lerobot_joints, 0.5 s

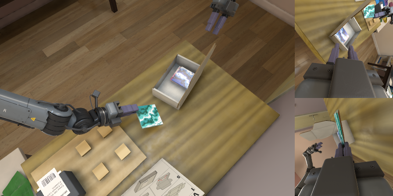R joints -22 61 -29 100 -14 22 114, 323 -264 138, 47 74 -48, -25 -41 -87, 7. L joints 36 56 -59 93 -53 16 62, 428 188 212, 1 -75 -66, -77 -43 47, 30. Torso joints 786. Base. Camera 525 -438 814, -25 33 -91, 84 53 -4
{"right_j1.pos": -21.8, "right_j2.pos": 61.2, "right_j3.pos": -29.0, "right_j4.pos": 99.7, "right_j5.pos": -14.1, "right_j6.pos": 21.7, "right_j7.pos": 114.1, "right_grip.pos": 7, "left_j1.pos": 35.5, "left_j2.pos": 55.7, "left_j3.pos": -59.5, "left_j4.pos": 93.0, "left_j5.pos": -53.4, "left_j6.pos": 16.3, "left_j7.pos": 62.4, "left_grip.pos": 32, "t1.pos": 785.8, "forward.pos": 0.0, "left.pos": 0.0, "turn_left.pos": 0.0}

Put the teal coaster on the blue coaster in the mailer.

{"right_j1.pos": 5.5, "right_j2.pos": 48.7, "right_j3.pos": -43.8, "right_j4.pos": 96.3, "right_j5.pos": -40.3, "right_j6.pos": 9.6, "right_j7.pos": 105.2, "right_grip.pos": 0, "left_j1.pos": 35.3, "left_j2.pos": 52.9, "left_j3.pos": -60.0, "left_j4.pos": 87.9, "left_j5.pos": -47.2, "left_j6.pos": 27.7, "left_j7.pos": 43.1, "left_grip.pos": 32, "t1.pos": 785.8, "forward.pos": 0.0, "left.pos": 0.1, "turn_left.pos": 0.0}
